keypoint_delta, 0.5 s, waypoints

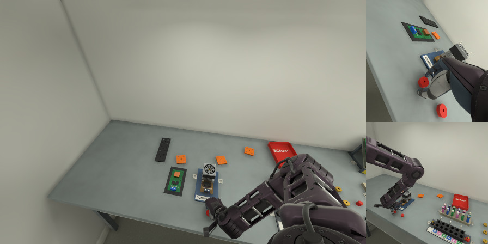R 113 743 249, 0 100 0, -26 0 96, 21, tips 12 16 104, 13 63 106, 6 37 61, -8 34 53, -18 34 47. Base. Camera 758, 0 66 75, 100 0 0

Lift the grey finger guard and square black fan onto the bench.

R500480500498501504500501495t500500500i500499500m500500501r500499503l501499503 B500500500
